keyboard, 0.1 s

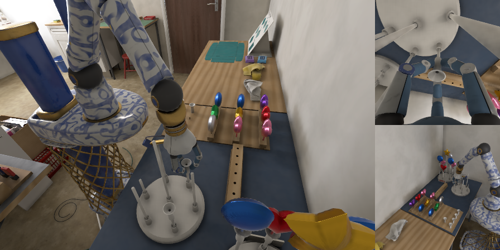R -37 473 363, 10 99 -5, 48 0 88, 16, tips 0 -15 148, 14 8 147, -15 8 148. Base. Camera 600, -4 64 77, 100 7 0

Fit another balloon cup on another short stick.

> r9 z20 thumb 0 -5 -1 index 4 3 -1 middle -4 2 0
